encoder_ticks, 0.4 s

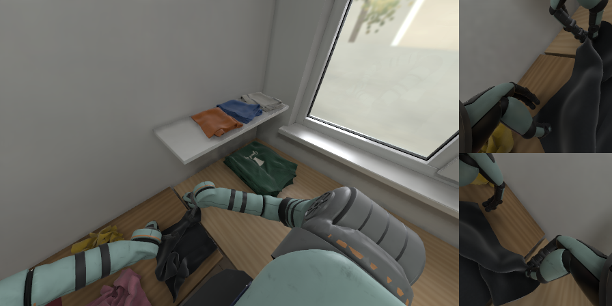R joints 16 31 -34 106 36 -78 56, 442 -161 906, 1 0 -100, 98 20 1, 0, tips 11 29 105, 16 42 105, 4 41 106. L joints 68 22 -101 91 46 -77 127, 429 -2 885, 0 0 -100, -99 10 0, 39, tips 13 -14 104, 18 -65 105, 3 -65 105. Torso joints 391. Base. Head -40 40. Camera 65 -56 1532, 57 -49 -65, -64 -76 1
2234,2398,1656,3249,2461,1155,2690,0,11,29,105,16,42,105,4,41,106,2825,2299,904,3089,2577,1170,3489,39,13,-14,104,18,-65,105,3,-65,105,391,0,0,2048,1592,2504

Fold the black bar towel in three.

2234,2398,1656,3249,2461,1155,2690,0,15,50,97,16,28,100,4,35,102,2812,2292,900,3074,2562,1178,3488,39,13,-13,105,18,-65,105,3,-65,105,391,0,0,2048,1593,2504
